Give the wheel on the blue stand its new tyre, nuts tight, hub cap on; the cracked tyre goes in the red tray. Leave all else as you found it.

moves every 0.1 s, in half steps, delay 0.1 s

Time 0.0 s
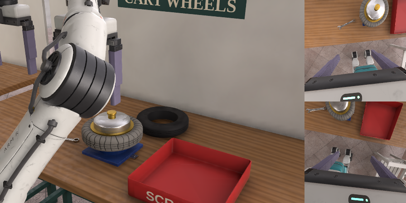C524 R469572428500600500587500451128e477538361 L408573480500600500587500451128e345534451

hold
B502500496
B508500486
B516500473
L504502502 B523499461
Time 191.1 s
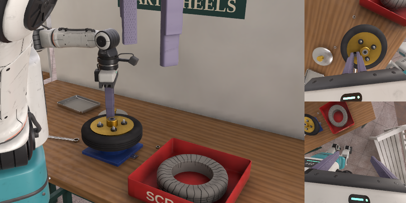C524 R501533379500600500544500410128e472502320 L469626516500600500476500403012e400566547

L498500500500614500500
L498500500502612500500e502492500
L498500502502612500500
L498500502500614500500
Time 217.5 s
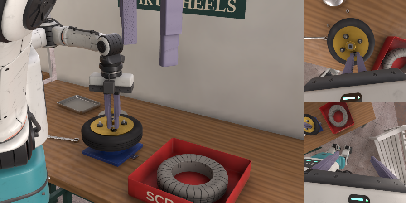C524 R501533379500600500544500410128e472502320 L473626497500600500595500469012e415561544

L500502500500616500500
L502502500500616500500e500500500
L502502500500616500500
L502502500500616500500
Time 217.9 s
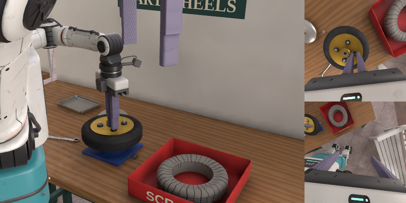C524 R501533379500600500544500410128e472502320 L473626497500600500537500407012e415561544

L502502500500614500500e502496498
L502502498500614500500
L502502498500616500500
L502502498500616500500
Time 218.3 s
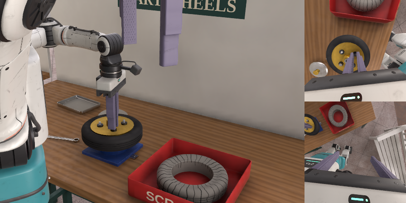C524 R501533379500600500544500410128e472502320 L473626497500600500453500412012e415561544

L502502498500616500500
L502502498500614500500e498500502
L502502498498614500500
L500502498498616500500
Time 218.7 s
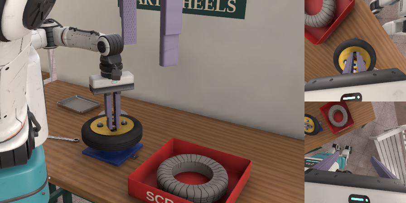C524 R501533379500600500544500410128e472501319 L473626497500600501402500479012e415561544

L500502498500616500500e498502502
L500502498500614500500
L500502498500614500500
L500502498500616500500e500498502
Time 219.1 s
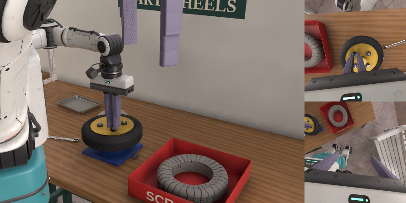C524 R501533379500600500544500410128e472502320 L473626497500600500421500562012e415562544

L500502498498616500500
L500502498500606500500
L500502498500566500500
hold
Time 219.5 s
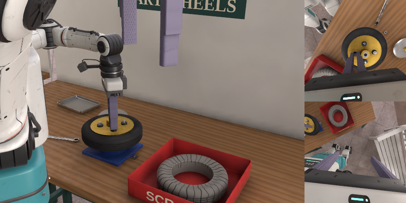C524 R501533379500600500544500410128e472502320 L473626497501600500490500599012e415562544

L500502498500504502500
hold
hold
L500502498498500500510
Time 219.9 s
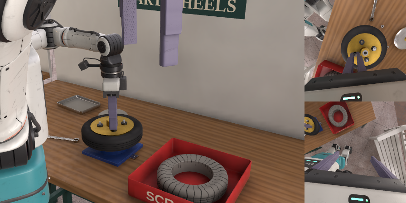C524 R501533379500600500544500410128e472502320 L473626497500600500494499600012e415562544

L500502498498500500506
L500502498500500500500
hold
L500498502500492500500
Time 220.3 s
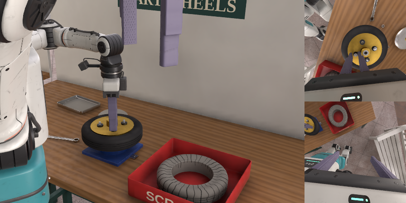C524 R501533379500600500544500410128e472502320 L473626496500600500494500600018e415562544

L500484502500456500500
L500470500500418500500e498480500
L500478500500398500500
L500492500500388500500
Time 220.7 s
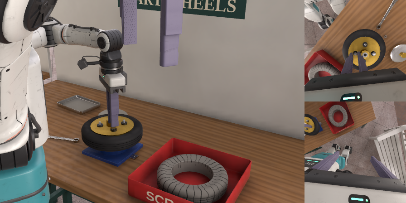C524 R501533379500600500544500410128e472502320 L473622497500600500444500583018e415560544

L500500500500384500500
L500502500500384500500e500496500
L500500498500384500500
L500500500500382500500
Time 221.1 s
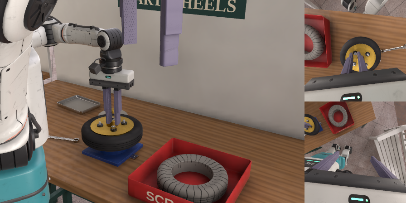C524 R501533379500600500544500410128e472502320 L473622497500600500400500509018e415559544

L500500500500384500500e500498500
L500500500500384500500
L500500500500384500500
L500500500500384500500e500496500
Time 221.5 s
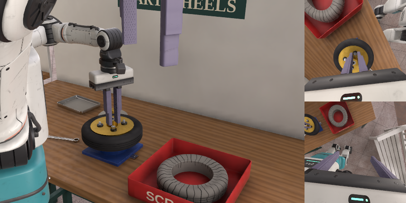C524 R501533379500600500544500410128e472502320 L473622497500600500431500428018e415559544

L500500500500382500500
L500500500500382500500e498490500
L500502500500384500500
L500500500500384500500
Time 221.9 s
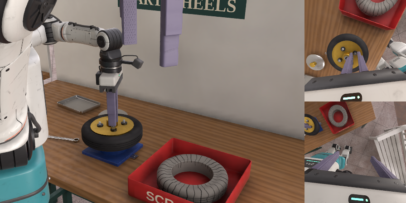C524 R501533379500600500544500410128e472502320 L473622497500600500513500401018e415558544

L500498500500384500500
L500500500500384500500
L500500500500384500500e500494500
L500500500500384500500
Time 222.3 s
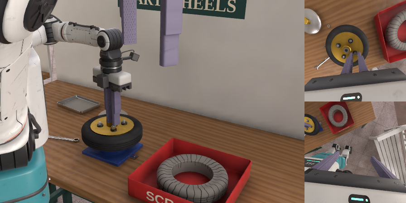C524 R501533379500600500544500410128e472502320 L473622497500600500585501448018e415557544

L500500500500384498500
L500504500500384498500e498498500
L500516500498390500500
L500528500498404500482
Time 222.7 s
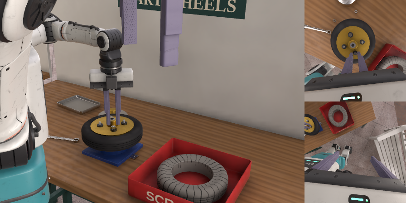C524 R501533379500600500544500410128e472502320 L473624497500600500595500532018e415557544

L500522500500442500500
hold
L500500498500498500500
L500500500
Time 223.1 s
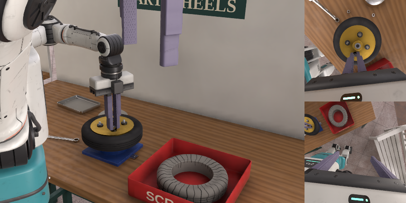C524 R501533379500600500544500410128e472502320 L473626497500600500584500555012e415559544

L500500500500500500500
L500500500500508500500
L500500500500548500500e500496500
L500500500500592500500
L500500500500610500500
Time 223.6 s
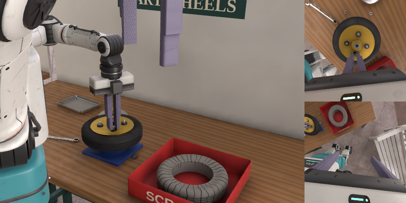C524 R501533379500600500544500410128e472501319 L473626497500600500595500532012e415558544

L500500500500612500500e498496500
L500500500500614500500
L500500500500614500500
L500500500500614500500
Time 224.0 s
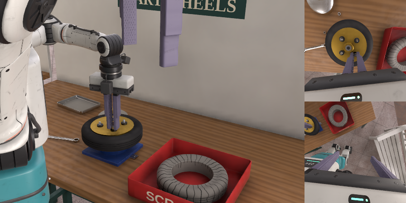C524 R501533379500600500544500410128e472502320 L473626497500600500586500448012e415559544

L502500500500614500500
L502500500500614500500e500496500
L502500500500614500500
L502500500500614500500
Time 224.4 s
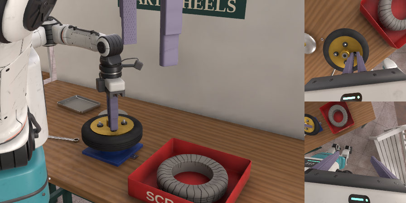C524 R501533379500600500544500410128e472502320 L473626497500600500515500401012e415559544

L502500498500614500500
L502500498500614500500e502498500
L502500498500614500500
L502500498500614500500
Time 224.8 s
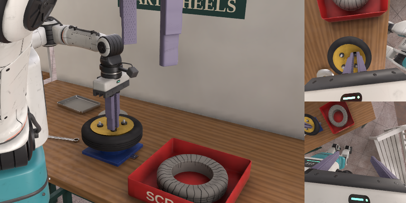C524 R501533379500600500544500410128e472502320 L473627497500600500434500425012e415559544

L502500498500614500500
L502500498500614500500e500496500
L502500498500614500500
L500500498498614500500
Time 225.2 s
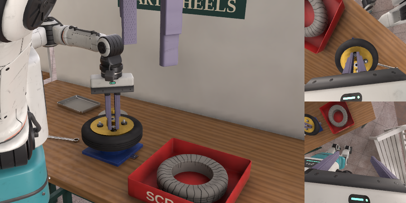C524 R501533379500600500544500410128e472502320 L473627497500600501400500502012e415559544

L500500498498614500500
L500500498500614500500e500498500
L500500498500614500500
L500500498498614500500
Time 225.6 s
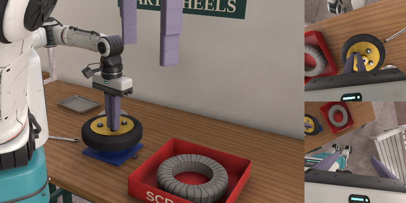C524 R501533379500600500544500410128e472502320 L473627497500600501438500578012e415560544

L500500498498606500510
L500500498500564500506
L500500498500522500500
hold
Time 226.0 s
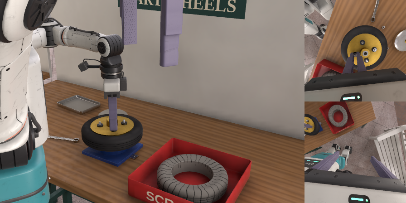C524 R501533379500600500544500410128e472502320 L473627497500600501494499600013e415561544

L500500500
hold
L500498502500492500500
L500482500500456500500e500488500
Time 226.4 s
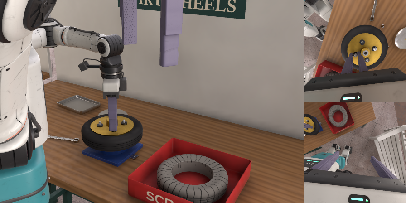C524 R501533379500600500544500410128e472502320 L473627497500600500492500600018e415561544

L500468500500418500500e498476500
L500478500500396500500
L500492500500388500500
L500498500500384500500
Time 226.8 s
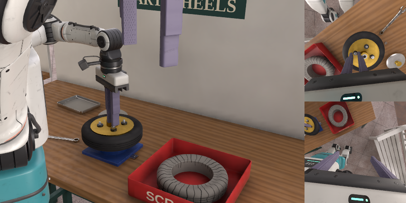C524 R501533379500600500544500410128e472502320 L473622497500600500427500569018e415558544

L500502500500384500500
L500502500500384500500e500494500
L500500500500384500500
L500500500500384500500
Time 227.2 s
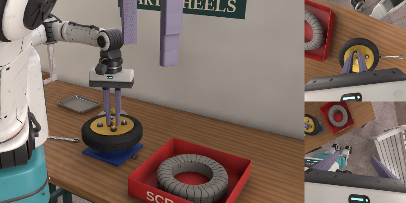C524 R501533379500600500544500410128e472501319 L473622497500600500401500487018e415557544

L500500500500384500500e498492500
L500500500500382500500
L500498500500382500500
L500500500500384500500
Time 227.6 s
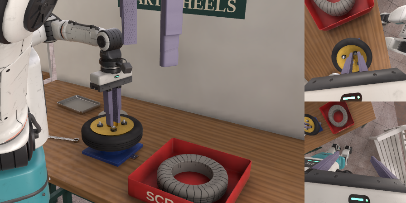C524 R501533379500600500544500410128e472502320 L473622497500600500449500414018e415556544

L500500500500384500500
L500500500500384500500e500494500
L500500500500384500500
L500500500500384500500
